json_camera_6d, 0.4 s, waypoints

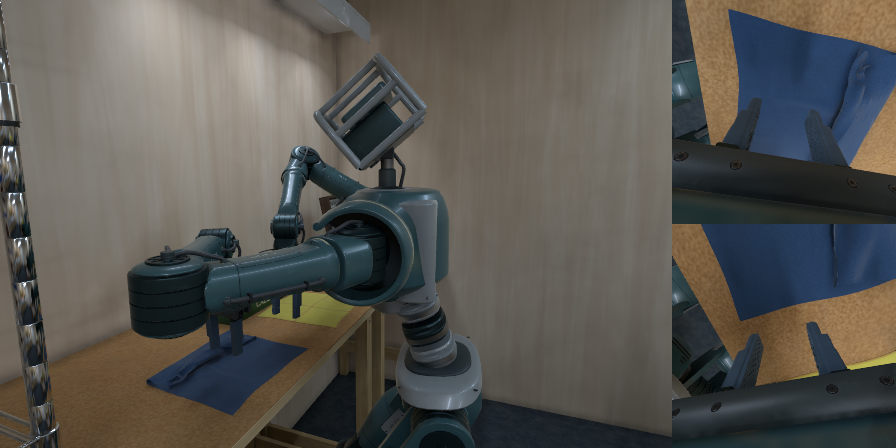R -123 214 993, -1 99 10, -88 -6 47, 50. L -221 244 807, 4 98 18, -88 -5 48, 50. Base. Camera 434, -2 -99 -14
{"right": {"position": [-0.123, 0.214, 0.993], "rotation": [-0.474, 0.086, -0.876, -0.881, -0.059, 0.470], "gripper": 0.050}, "left": {"position": [-0.221, 0.244, 0.807], "rotation": [-0.480, 0.179, -0.859, -0.876, -0.048, 0.480], "gripper": 0.050}, "base": [0.000, 0.000, 0.000]}

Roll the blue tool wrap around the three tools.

{"right": {"position": [-0.122, 0.214, 0.992], "rotation": [-0.474, 0.087, -0.876, -0.881, -0.061, 0.470], "gripper": 0.050}, "left": {"position": [-0.220, 0.244, 0.806], "rotation": [-0.480, 0.179, -0.859, -0.876, -0.050, 0.480], "gripper": 0.050}, "base": [-0.045, 0.041, 0.042]}
